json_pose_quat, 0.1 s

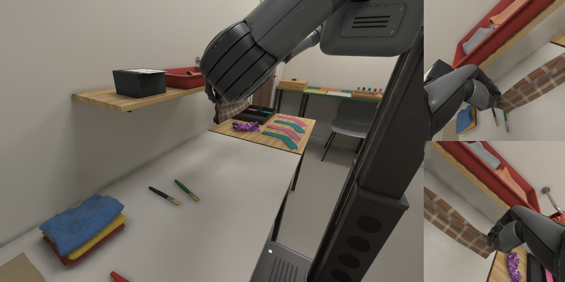R 428 -176 1153, 0 0 -100, 100 4 0, 0, tips 17 34 123, 24 50 125, 6 50 126, -13 48 121. L 434 59 1150, -1 0 -100, -100 3 1, 0, tips 16 -36 124, 24 -50 125, 6 -49 125, -13 -47 121. Base. Camera 85 688 1317, 46 -77 -43, -85 -52 2
{"right": {"position": [0.428, -0.176, 1.153], "rotation": [0.002, -0.692, -0.722, -0.001], "gripper": 0.000, "thumb": [0.017, 0.034, 0.123], "index": [0.024, 0.050, 0.125], "middle": [0.006, 0.050, 0.126], "ring": [-0.013, 0.048, 0.121]}, "left": {"position": [0.434, 0.059, 1.150], "rotation": [0.003, 0.696, -0.718, -0.004], "gripper": 0.000, "thumb": [0.016, -0.036, 0.124], "index": [0.024, -0.050, 0.125], "middle": [0.006, -0.049, 0.125], "ring": [-0.013, -0.047, 0.121]}, "base": [0.000, 0.000, 0.000]}

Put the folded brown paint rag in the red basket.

{"right": {"position": [0.429, -0.177, 1.157], "rotation": [0.001, -0.692, -0.722, -0.001], "thumb": [0.020, 0.062, 0.112], "index": [0.022, 0.032, 0.116], "middle": [0.006, 0.039, 0.119], "ring": [-0.012, 0.048, 0.121]}, "left": {"position": [0.435, 0.058, 1.154], "thumb": [0.021, -0.065, 0.112], "index": [0.023, -0.032, 0.117], "middle": [0.006, -0.040, 0.120], "ring": [-0.013, -0.048, 0.121]}}
